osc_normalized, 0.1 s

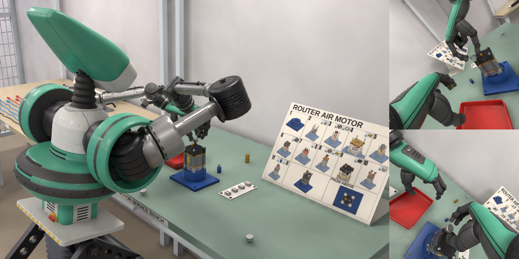R 498 27 161, -1 -2 -100, 100 -4 -1, 28, tips 15 25 124, 24 68 125, 6 69 126, -10 40 61, -22 40 55. L 567 144 121, 15 -31 -94, -37 86 -34, 68, tips 15 -5 125, 24 -88 125, 6 -88 125, -10 -40 66, -22 -39 60. Base. Camera -512 -1039 722, 64 68 -34, 73 -68 1

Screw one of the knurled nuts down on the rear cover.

[0.002, 0.002, -0.001, -0.004, 0.004, 0.328, 0.41, 0.000, 0.000, 0.000, 0.000, 0.000, 0.000, 0.000, 0.000, 0.000, 0.000, -0.002, 0.006, 0.000, 0.000, 0.000, 0.000, 0.000, 0.000, 0.000, 0.000, 0.000, -0.42, 0.000, 0.000, 0.000, 0.000, 0.000, 0.000, 0.000, 0.000, 0.000, 0.000, 0.000, 0.000, 0.000, 0.000, 0.000, 0.000, 0.000, 0.000]
